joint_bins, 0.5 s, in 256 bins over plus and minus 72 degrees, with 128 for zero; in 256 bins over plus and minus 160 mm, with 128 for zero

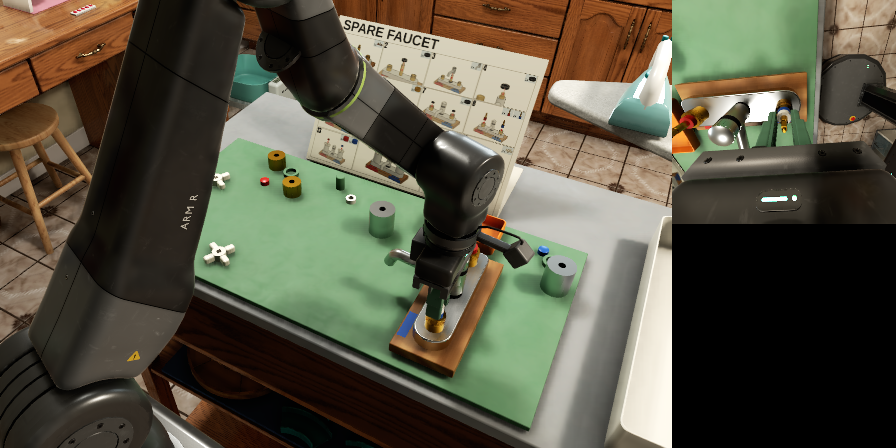R joints 16 39 95 0 46 69, 479 -189 103, 0 1 -100, -100 -7 0, 19. Torso joints 491. Base. Camera -39 -360 715, 63 41 -66, 55 -84 0

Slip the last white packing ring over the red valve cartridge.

128 124 127 128 133 128 70 128 128 128 128
